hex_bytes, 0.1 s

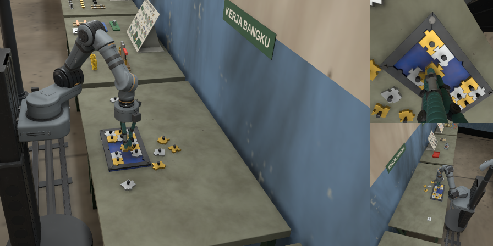R -187 1014 1477, -1 100 2, -96 0 -30, 12. Base. Camera 1074, 3 52 86, 100 -6 0

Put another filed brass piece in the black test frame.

807806805800800800FEE800800800
